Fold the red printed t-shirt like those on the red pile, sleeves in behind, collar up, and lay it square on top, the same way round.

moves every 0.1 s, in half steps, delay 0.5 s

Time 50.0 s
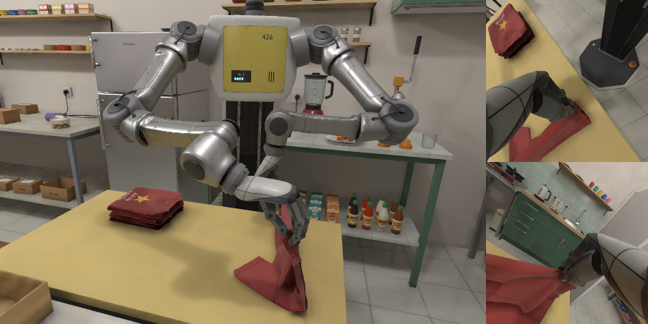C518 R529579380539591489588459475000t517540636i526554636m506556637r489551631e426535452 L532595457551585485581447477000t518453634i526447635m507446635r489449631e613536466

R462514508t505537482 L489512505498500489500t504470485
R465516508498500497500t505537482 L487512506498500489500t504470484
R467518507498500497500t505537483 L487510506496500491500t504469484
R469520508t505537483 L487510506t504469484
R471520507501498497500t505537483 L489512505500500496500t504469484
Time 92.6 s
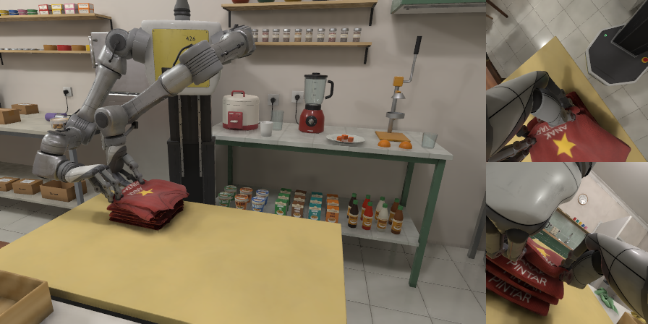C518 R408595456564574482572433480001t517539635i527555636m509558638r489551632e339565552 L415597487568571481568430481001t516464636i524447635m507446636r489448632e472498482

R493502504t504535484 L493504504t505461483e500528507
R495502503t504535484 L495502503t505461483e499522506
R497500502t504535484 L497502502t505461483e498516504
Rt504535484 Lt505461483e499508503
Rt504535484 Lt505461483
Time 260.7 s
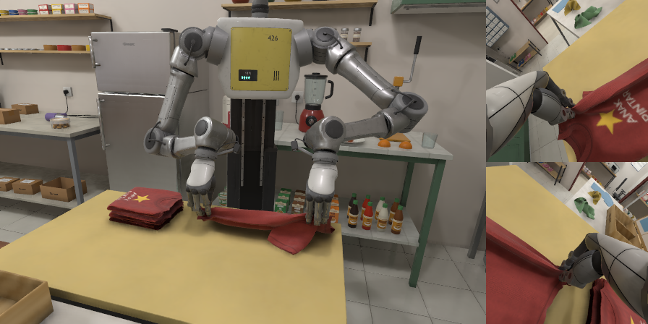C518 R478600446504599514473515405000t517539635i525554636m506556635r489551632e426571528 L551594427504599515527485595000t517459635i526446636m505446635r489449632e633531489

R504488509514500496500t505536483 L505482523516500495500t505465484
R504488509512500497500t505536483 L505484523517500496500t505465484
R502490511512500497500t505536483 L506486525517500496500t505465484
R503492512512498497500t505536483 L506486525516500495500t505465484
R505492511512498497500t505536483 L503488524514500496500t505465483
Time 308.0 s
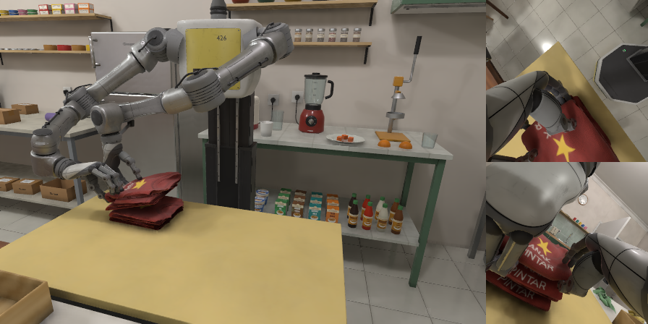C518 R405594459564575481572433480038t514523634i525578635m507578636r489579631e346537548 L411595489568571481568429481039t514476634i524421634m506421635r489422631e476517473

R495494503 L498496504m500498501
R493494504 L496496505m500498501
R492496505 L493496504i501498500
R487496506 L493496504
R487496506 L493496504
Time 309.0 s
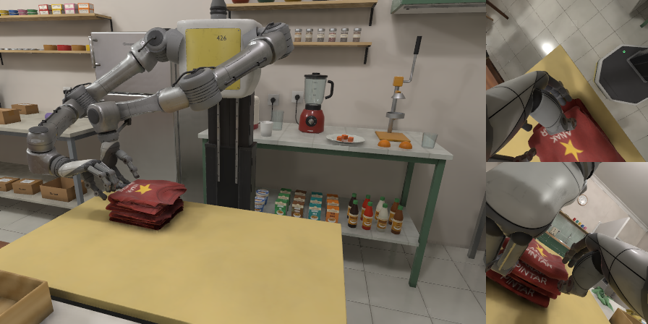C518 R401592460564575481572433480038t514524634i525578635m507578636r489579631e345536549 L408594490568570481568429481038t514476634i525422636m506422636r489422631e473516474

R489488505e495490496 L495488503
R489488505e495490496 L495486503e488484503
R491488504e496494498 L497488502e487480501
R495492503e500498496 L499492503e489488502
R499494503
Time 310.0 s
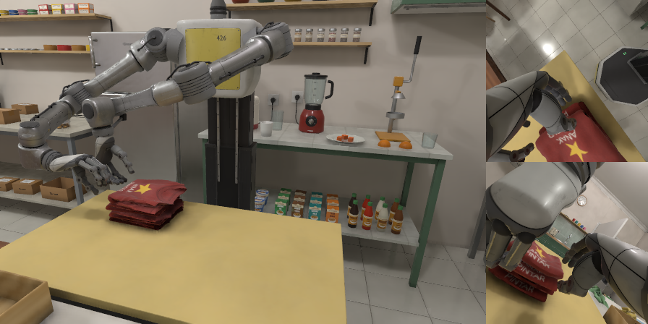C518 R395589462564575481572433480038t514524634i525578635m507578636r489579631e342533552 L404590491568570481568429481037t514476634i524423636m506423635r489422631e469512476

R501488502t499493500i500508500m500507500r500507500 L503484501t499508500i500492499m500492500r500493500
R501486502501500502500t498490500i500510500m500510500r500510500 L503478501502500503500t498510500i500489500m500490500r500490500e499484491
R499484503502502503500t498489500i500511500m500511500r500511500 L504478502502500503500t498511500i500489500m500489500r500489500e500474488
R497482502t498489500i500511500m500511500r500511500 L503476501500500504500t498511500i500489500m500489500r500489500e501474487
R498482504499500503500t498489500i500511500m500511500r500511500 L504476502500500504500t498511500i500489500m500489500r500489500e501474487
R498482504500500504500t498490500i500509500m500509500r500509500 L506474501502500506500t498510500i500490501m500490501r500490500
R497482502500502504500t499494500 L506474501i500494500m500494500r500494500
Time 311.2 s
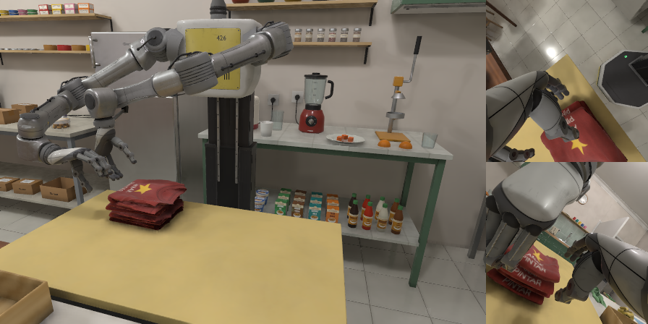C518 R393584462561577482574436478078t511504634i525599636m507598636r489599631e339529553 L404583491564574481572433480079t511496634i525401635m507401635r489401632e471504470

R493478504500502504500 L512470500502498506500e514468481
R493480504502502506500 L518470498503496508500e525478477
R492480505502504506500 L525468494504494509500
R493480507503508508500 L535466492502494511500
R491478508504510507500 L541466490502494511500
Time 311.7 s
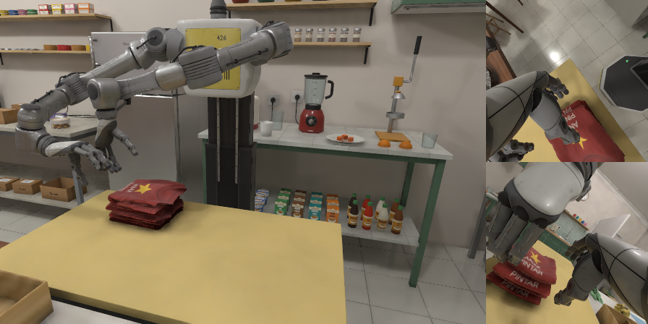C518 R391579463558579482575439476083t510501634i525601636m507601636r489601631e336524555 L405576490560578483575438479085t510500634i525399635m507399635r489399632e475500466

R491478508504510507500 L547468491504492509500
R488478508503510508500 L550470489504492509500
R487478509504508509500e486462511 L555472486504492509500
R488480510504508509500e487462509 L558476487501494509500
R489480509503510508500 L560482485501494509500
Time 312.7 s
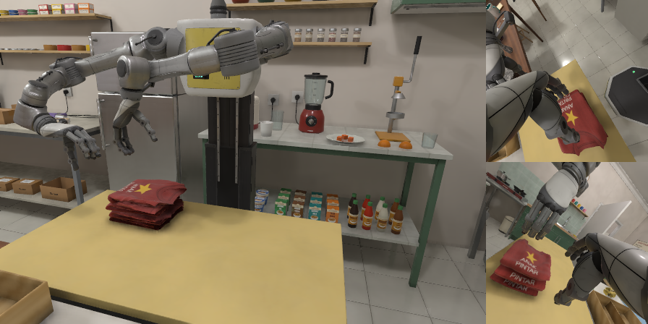C518 R384569465545587480579451463083t510501634i525601636m507601636r489601631e329508563 L423561486546589491587454485085t510500634i525399635m507399635r489399632e502491449

R489488509505512508500 L562496482499486506500
R491488508505514508500 L563498483499486506500
R493488507504514507500 L565498482500486507500
R491488508504512507500 L566498481500486507500
R491490508504512507500 L565498482500486504500e579496509
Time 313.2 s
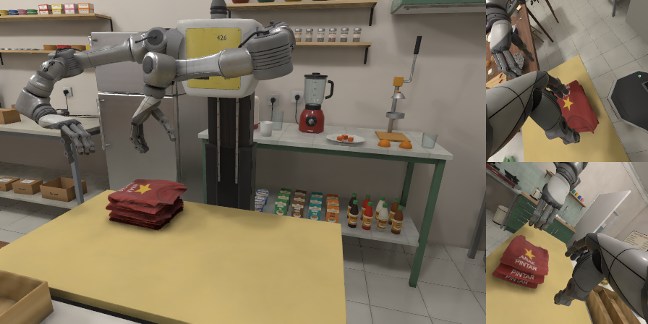C518 R380565468537591479578458454083t510501634i525601636m507601636r489601631e326500567 L438559482538592497592462495085t510500634i525399635m507399635r489399632e522493444

R494490509504512507500 L565498482500486504500e577492512
R494492509506512506500 L564498481499486506500
R493492507506512506500 L564498481499486506500
R493492507504512507500 L562498482499488506500
R494492506503512505500 L559498484500490504500
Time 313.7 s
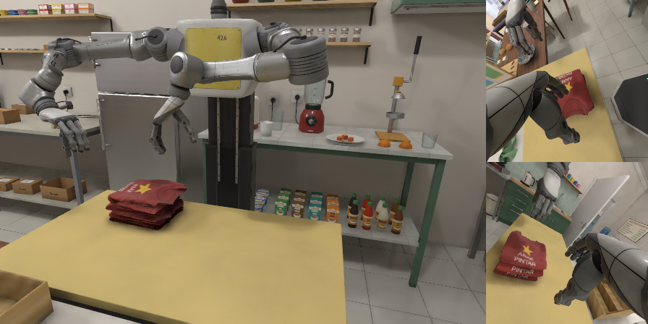C518 R376563469528594480574465443083t510501634i525601636m507601636r489601631e325490570 L454559476532595501595468508085t510500634i525399635m507399635r489399632e545495445

R497494507502508503500 L549498487499492503500
R499496506502506503500 L533500493499494503500e534474512
R496496505e500486496 L522502493499496503500e503396491
R496496505501506502500e500486496 L531498489499494503500e485324488
R495496503502508503500 L545494485499492503500e488328503
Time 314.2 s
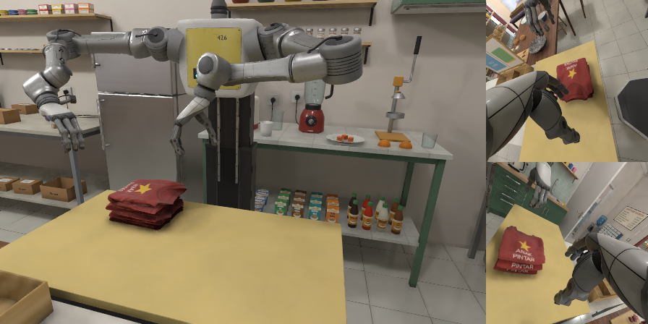C518 R373561471521596482569473433083t510501634i525601636m507601636r489601631e324482572 L471558471526596504594474520085t510500634i525399635m507399635r489399632e567494450

R497496507503508505500 L551496486500490504500e504384517
R500494507503506505500 L549496487502490503500e516434521
R500494504500506504500 L543498489501494502500e524464518
L525500494e508484509
L507500500500498500500e498492501
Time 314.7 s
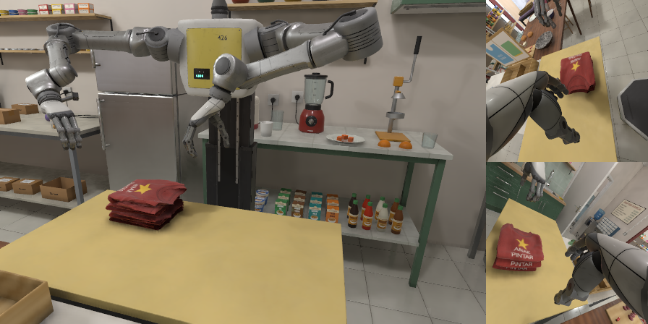C518 R372560472517597483565476428083t510501634i525601636m507601636r489601631e324477573 L480559468523597505594477526085t510500634i525399635m507399635r489398632e574474451

Le496496498
hold
hold
hold
R505498504
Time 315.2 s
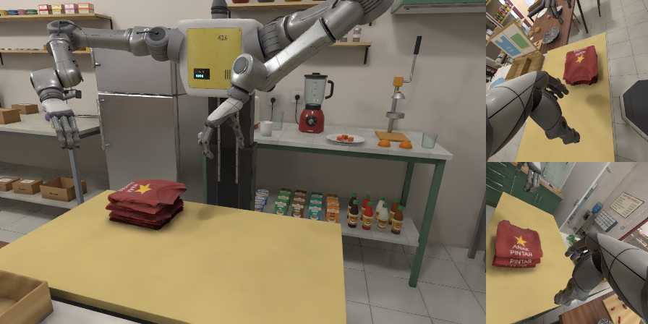C518 R371559473513598484562479424083t510501634i525601636m507601636r489601631e325475574 L490558465520598506593479532085t510500634i525399635m507399635r489398632e578456456

L503500501
L503500501
hold
hold
hold
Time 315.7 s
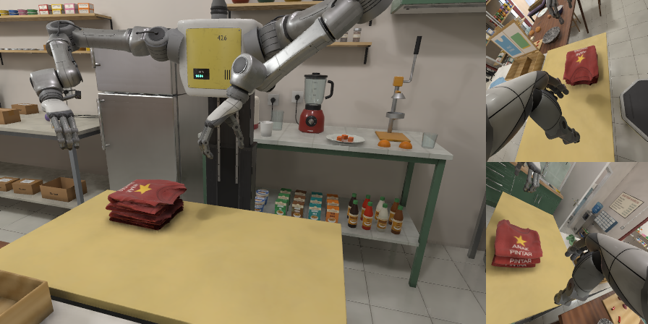C518 R370560473513598484562479424083t510501634i525601636m507601636r489601631e325475574 L490558465520598507592479532085t510500634i525399635m507399635r489398632e578456456

hold
hold
hold
hold
hold
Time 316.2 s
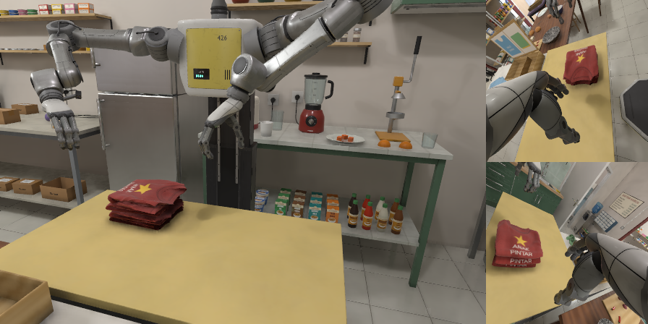C518 R371560473513598484562479424083t510501634i525601636m507601636r489601631e325475574 L490558465520598507592479532085t510500634i525399635m507399635r489398632e578456456

hold
hold
hold
hold
hold
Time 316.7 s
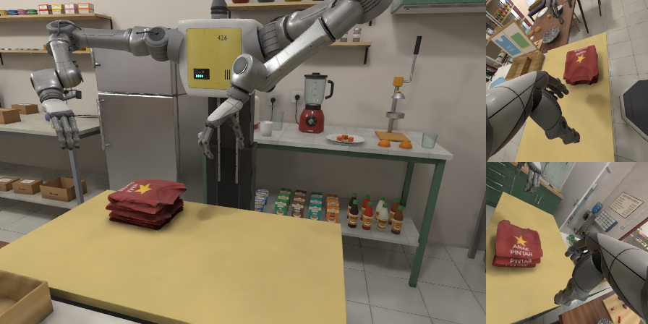C518 R371560473513598484562479424083t510501634i525601636m507601636r489601631e325475574 L490558465520598507592479532085t510500634i525399635m507399635r489398632e578456456

done
